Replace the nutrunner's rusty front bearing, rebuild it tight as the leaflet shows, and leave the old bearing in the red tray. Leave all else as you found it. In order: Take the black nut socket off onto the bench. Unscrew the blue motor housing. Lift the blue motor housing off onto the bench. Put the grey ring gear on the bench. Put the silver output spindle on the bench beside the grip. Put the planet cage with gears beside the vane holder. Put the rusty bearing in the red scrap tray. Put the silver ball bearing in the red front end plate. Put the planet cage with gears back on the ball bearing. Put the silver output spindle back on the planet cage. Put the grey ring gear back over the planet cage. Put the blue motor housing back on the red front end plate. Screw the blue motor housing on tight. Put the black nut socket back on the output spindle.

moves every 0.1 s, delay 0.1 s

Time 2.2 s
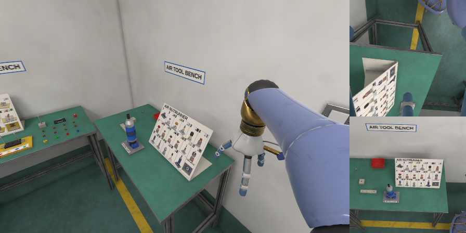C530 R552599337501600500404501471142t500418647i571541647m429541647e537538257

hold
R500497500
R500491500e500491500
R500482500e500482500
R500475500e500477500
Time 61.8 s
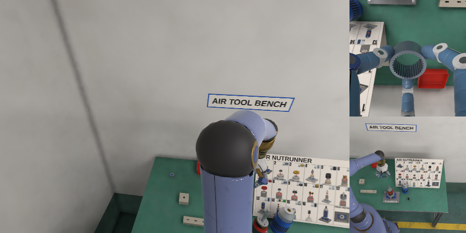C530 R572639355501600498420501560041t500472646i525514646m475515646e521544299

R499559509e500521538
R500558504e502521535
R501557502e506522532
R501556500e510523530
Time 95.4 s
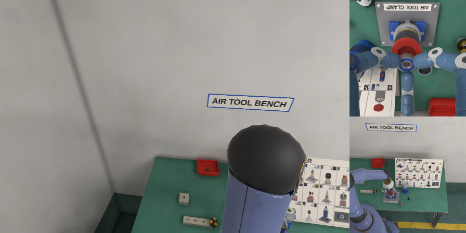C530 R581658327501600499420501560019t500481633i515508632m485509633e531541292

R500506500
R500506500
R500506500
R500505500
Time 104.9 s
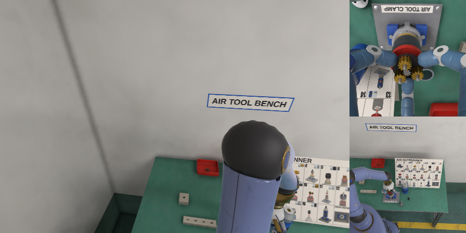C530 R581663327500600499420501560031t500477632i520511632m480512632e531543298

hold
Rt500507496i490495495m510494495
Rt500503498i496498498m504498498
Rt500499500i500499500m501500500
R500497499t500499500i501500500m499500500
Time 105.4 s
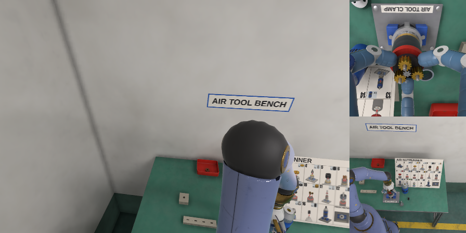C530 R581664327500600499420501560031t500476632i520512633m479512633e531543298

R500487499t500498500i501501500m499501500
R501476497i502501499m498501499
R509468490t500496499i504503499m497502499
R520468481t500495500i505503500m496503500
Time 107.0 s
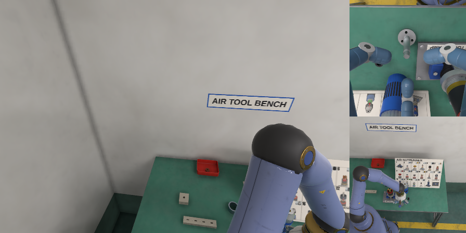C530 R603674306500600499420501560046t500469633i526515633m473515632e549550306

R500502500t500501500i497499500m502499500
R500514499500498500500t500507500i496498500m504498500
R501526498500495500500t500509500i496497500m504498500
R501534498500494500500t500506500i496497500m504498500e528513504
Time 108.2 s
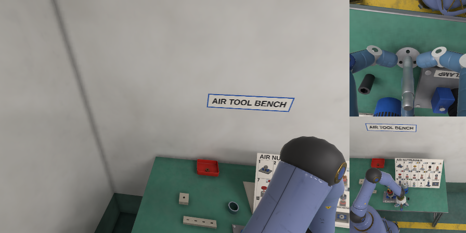C530 R604693306501600499414501552026t500478631i517510631m482510631e566557306

hold
Rt500502501i499499501m501499501
R500499500t500505501i496498501m503498501
R500499501t500505500e501499497
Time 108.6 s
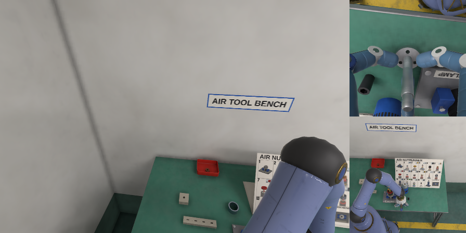C530 R604693306501600499414501552026t500478632i518510632m482511632e566557306

Rt500505500i496498500m504498500e502499495
R501499500t500504500i495497500m505497500
Rt500504500
Rt500504500i495497500m504497500
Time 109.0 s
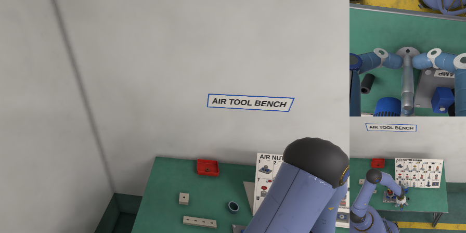C530 R604692306501600499414501552015t500485633i513507633m486508633e567557305

Rt500504500i500500499m505497500
R500501499t500500499
R500501500500499500500t500502498i495497497m503499497
R500499500t500504497i492495495m506497495
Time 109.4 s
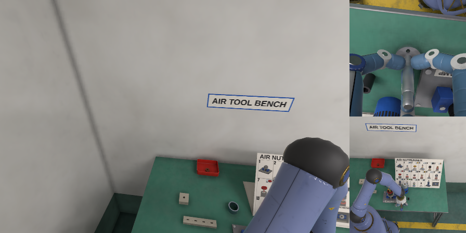C530 R604692306501600499414501552009t500488633i512507633m490506634e567557304

R500491500i491495495m506497494
R500481500500499500500m506497495
R499468501i493496496
R499457501500498500500t500504497
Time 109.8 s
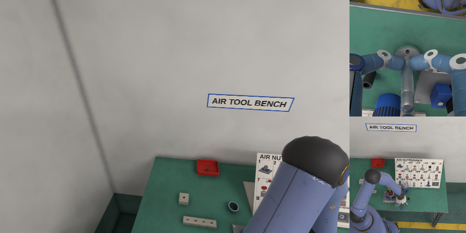C530 R604689306501600499414501550007t500488632i510506632m490505632e564555303

R498448502500497501500t500505497i492495495m507497495
R498444502500497501500t500506496i491495494m508496494
R496441504499498500500
R494442506499498500500
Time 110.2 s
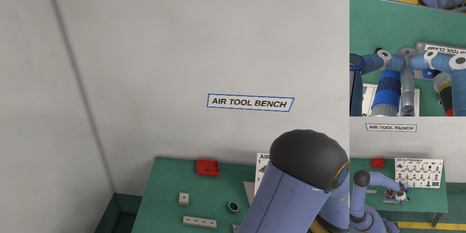C530 R603669307501600500412501547007t500488632i510506633m490505632e550545294

R490444510499497501500
R484450514500497501500
R475463523500497501500
R466476531
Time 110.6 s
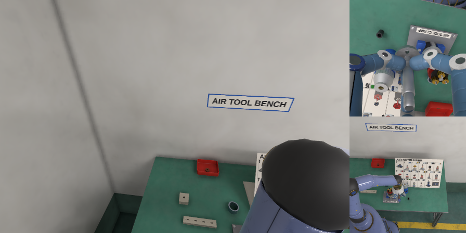C530 R599646311501600500410501544007t500488632i510506633m490505632e538539279

R463491534499498501500
R465501532499497500500
R475510524
R487515514501498501500
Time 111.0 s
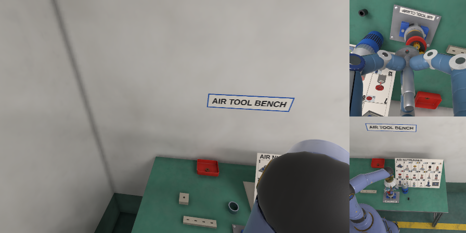C530 R585641323501600499409502541007t500488632i510506633m490505632e534538274

R496512506
hold
hold
hold
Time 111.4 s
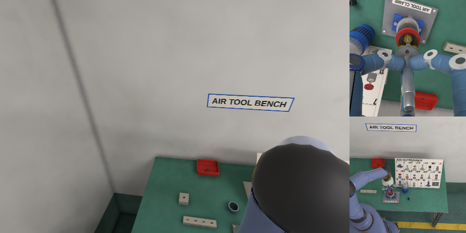C530 R581645327501600499408501540007t500488632i510506633m490505632e534538277

R500500500500501500500
R499502499
R499504499500501500500i491494494m509497494
R499504499500501500500
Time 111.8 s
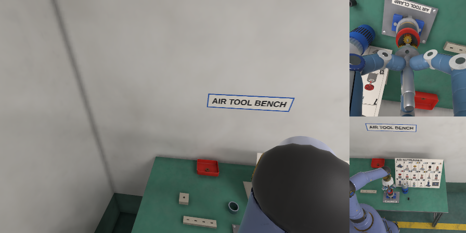C530 R581645327501600500409501540007t500488632i510506633m490505632e534538277

R498505499500501500500
R498505499500501500500
R499505499
R500505499
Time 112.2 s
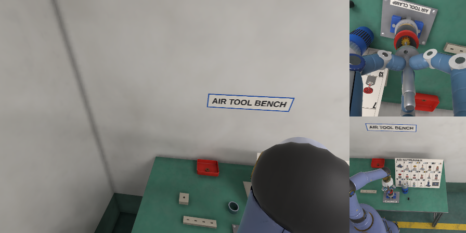C530 R581648327501600500409501542007t500488632i511505633m491506632e535538278

R500505499
R501505500
R501505500
R500505501t500505497i490496494m508495494
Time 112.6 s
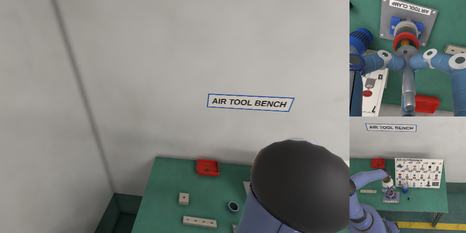C530 R581650326500600500409501542007t500488632i511505633m491506632e535539280

R499505501
R499504501
R500504501
R500504500
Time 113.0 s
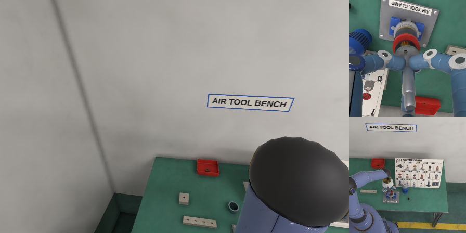C530 R581652327500600499409501542007t500488632i510505633m491506632e535539282

R500504500
R500499500
hold
hold
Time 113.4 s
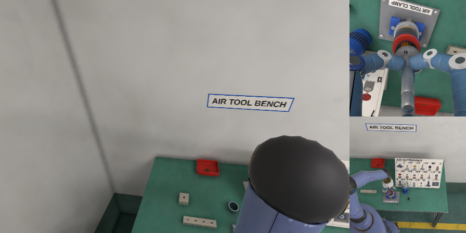C530 R581653327500600500409501542007t500488632i510505633m491506632e536539282

hold
hold
Ri490497493m507494494
R499500500500501500500
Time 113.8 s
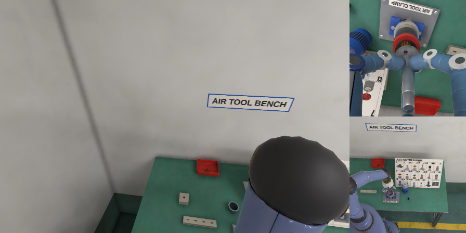C530 R581653327501600500409501542007t500488632i510505633m491506632e535539282

R499498499500506500500
R500498499500510500500
R501498499500512500500
R501500500500511500500
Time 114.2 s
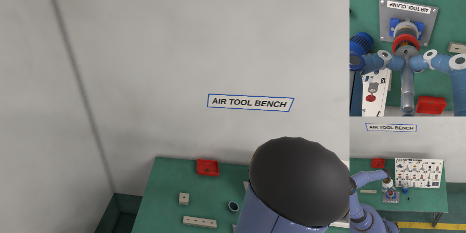C530 R580652327500600500414501550007t500488632i510505632m490505632e535539282

R501502500500507500500
R500503500
R500503500
R500504500
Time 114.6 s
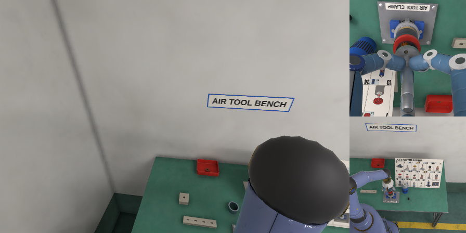C530 R581653327500600500418501558007t500488632i510505632m490505632e535539282

R500499500
hold
hold
hold
hold
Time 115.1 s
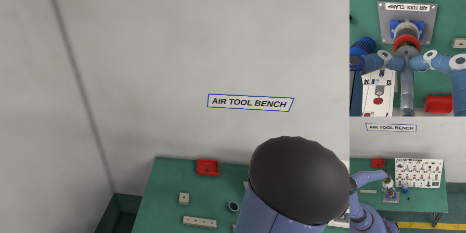C530 R581653326500600499418501557007t500488632i510505632m490505632e535539282

Ri491496495m509495494
R500496500
R500489500
R500484500
R499483500
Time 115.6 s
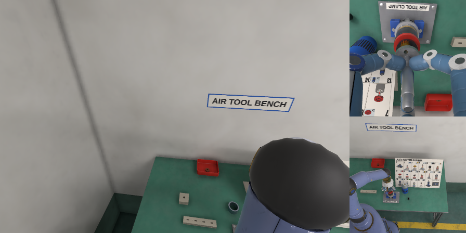C530 R581650326500600500418501557007t500488632i510505632m490505632e535539281

R500487500
hold
hold
hold
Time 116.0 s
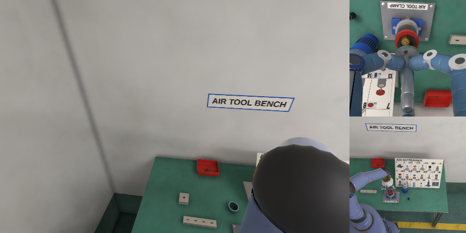C530 R581646326500600500418501557007t500488632i510505632m490505632e534538277

hold
R500502500500498500500
R500504500500497500500
R500505500500497500500
R500505500500498500500
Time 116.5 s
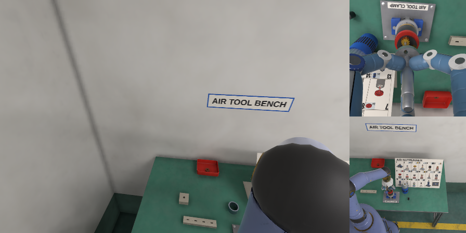C530 R581647326500600499417501556007t500488632i510505632m490505632e534538278

R501505500
R501505500
R500505500
R500505499
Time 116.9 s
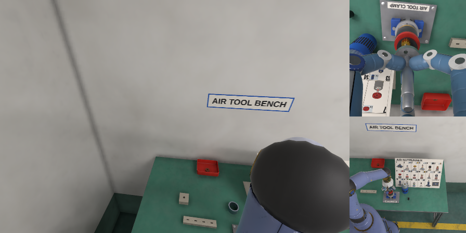C530 R581649326500600499416501554007t500488632i510505632m490505632e535539280

R500505499
R500505500
R500506500
R500506500
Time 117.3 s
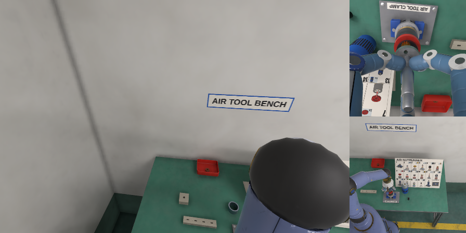C530 R581651326500600499416501554007t500488632i510505632m490505632e535539281

R500505499
R500499500
R500499500
hold
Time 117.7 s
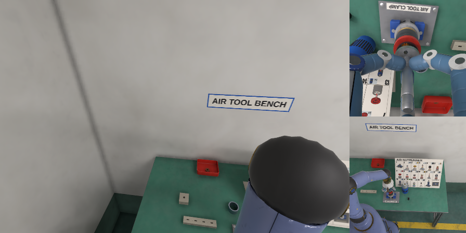C530 R581653326500600500416501554007t500488632i510505632m490505632e536539282

hold
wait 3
R500499500
R500498500
hold
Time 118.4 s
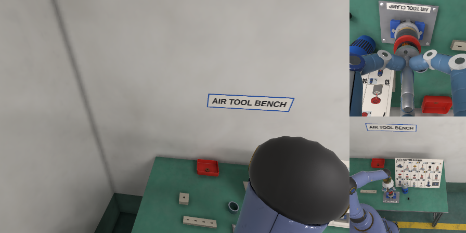C530 R581653326500600499416501554007t500488632i510505632m490505632e535539282

hold
R500501501
R500503501
R501504501
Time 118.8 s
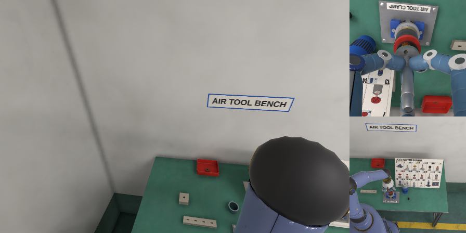C530 R581653326500600499416501554007t500488632i510505632m490505632e535539282

R500499500
R500499500
hold
hold
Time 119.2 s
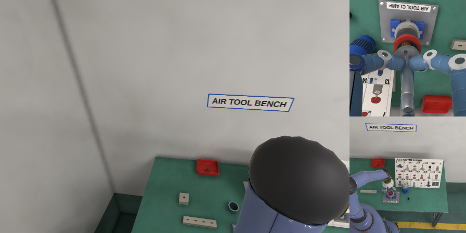C530 R581653327500600499416501554007t500488632i510505632m490505632e535539282

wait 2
R500499500
R500493500
R501486500
R501484500
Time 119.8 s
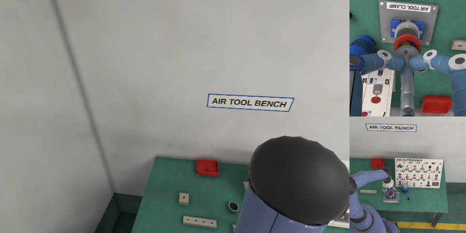C530 R581652326500600499416501554007t500488632i510505632m490505632e535539281

R500486500i492496495m509495493
R500492500
hold
hold
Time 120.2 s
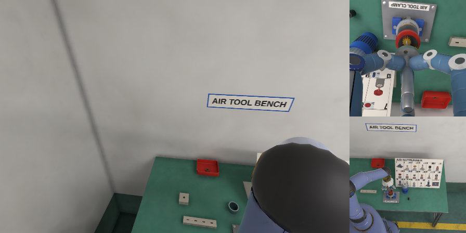C530 R581647326501600500416501554007t500488632i510505633m490505632e534538278

hold
R499502500
R499504501
R499505501
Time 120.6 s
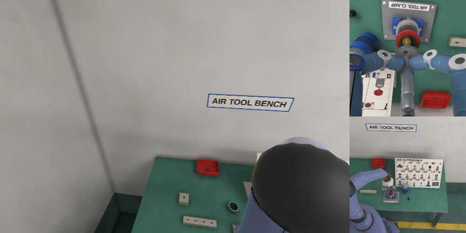C530 R581647326500600499416501554007t500488632i510505633m490505632e535538278

R500505500
R500504500
R501504500
R501504500
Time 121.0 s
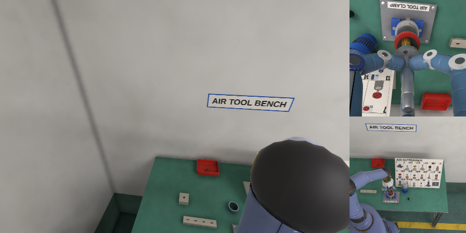C530 R581649327500600499416501554007t500488632i510505633m490505632e535539280

R500505499
R499504500
R499504500
R500504500
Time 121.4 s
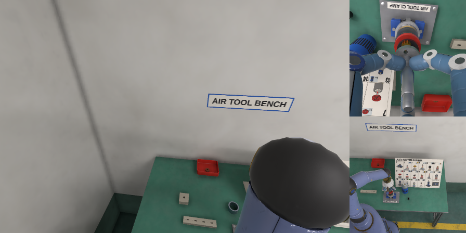C530 R581651327500600499416501554007t500488632i510505633m490505632e535539281

R500505500
R500505500
R499504500
R500499500
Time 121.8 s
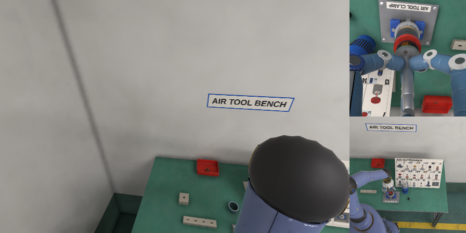C530 R581653327500600500416501554007t500488632i510505632m490505632e536539283

R500499500
hold
hold
hold
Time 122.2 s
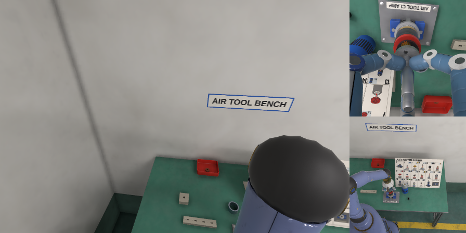C530 R581653327500600499416501554007t500488632i510505633m490505632e536539283

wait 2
R500498500
R500497500
Rm508494494
hold
R499501501
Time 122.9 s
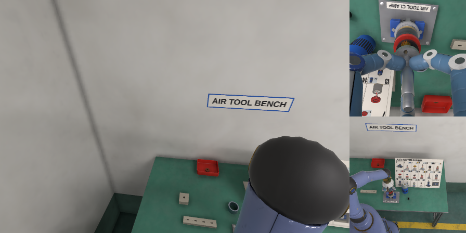C530 R581652327500600499416501554007t500488632i510505633m490505632e535539282

R499502500
R500503500
R501503500
hold
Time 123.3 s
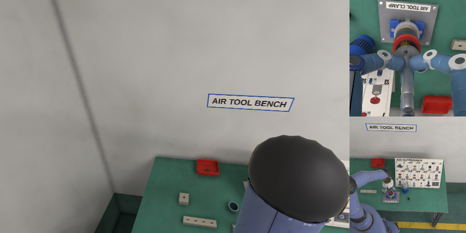C530 R581653327500600499416501554007t500488632i510505633m490505632e536539283

hold
hold
R500500500t500503499i495497498m506496497
Rt500490509i508505510m492504510
Rt500465518i532519518m468519518
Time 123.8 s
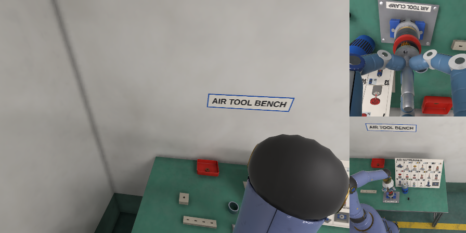C530 R581654327500600499416501554007t500488632i510505633m490505632e536539283

Rt500445516i548528516m453528517
Rt500448506i548528506m455527507
Rt500463497i535520496m469518498
Rt500481496m480512495
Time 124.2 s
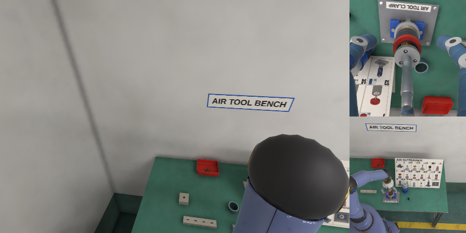C530 R581654327500600499416501554105t500437651i552530652m449529652e536539283

hold
Rt500497499
hold
R500495500t500510500i496498500m504498500
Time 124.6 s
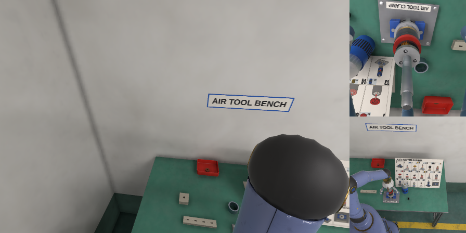C530 R581654327500600499416501554142t500419647i570540647m429541647e536539283

R500484501t500513500i491495500m509495500
R499471500i490494500m510494500
R498460499500501500500t500507499i491495499m509495499
R497455502t500505499i491495499m509495499
